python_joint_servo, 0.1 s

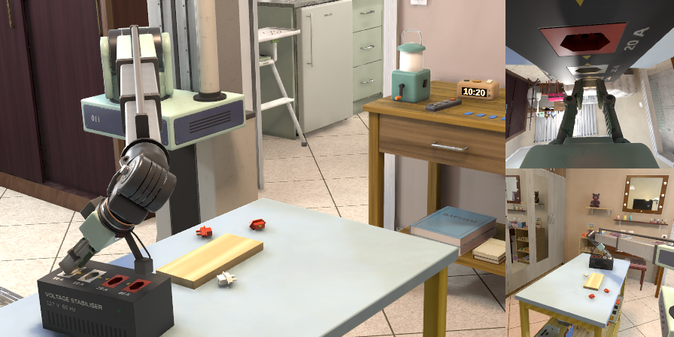R joints -49 87 262 255 -39 -112 -59, 725 581 113, 17 -70 -70, 98 21 3, 22. Torso joints 638. Base. Camera 1515 1700 686, -71 -63 -30, -66 75 -4
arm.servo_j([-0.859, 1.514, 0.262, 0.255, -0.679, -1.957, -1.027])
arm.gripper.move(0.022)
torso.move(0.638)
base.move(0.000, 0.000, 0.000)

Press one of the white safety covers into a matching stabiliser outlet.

arm.servo_j([-0.861, 1.516, 0.261, 0.254, -0.685, -1.951, -1.020])
arm.gripper.move(0.040)
